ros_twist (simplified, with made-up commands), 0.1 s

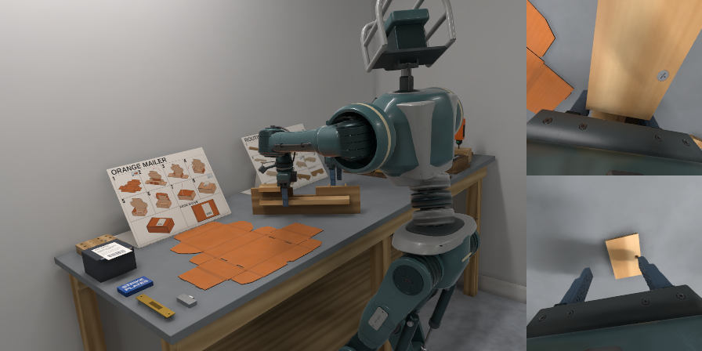R 562 -370 52, 0 -1 -100, -32 95 -1, 80. L 535 -15 62, 0 -1 -100, 56 -83 0, 58. Base. Camera -598 1180 590, 70 -67 -25, -70 -71 -8

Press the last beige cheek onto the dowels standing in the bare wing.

right_twist: {linear: {x: -0.023, y: 0.089, z: -0.073}, angular: {x: 0.00, y: 0.00, z: 0.00}}
right_gripper: {position: 0.080}
left_twist: {linear: {x: 0.000, y: 0.000, z: 0.000}, angular: {x: 0.00, y: 0.00, z: 0.00}}
left_gripper: {position: 0.018}
cmd_vel: {linear: {x: 0.000, y: 0.000}, angular: {z: 0.00}}
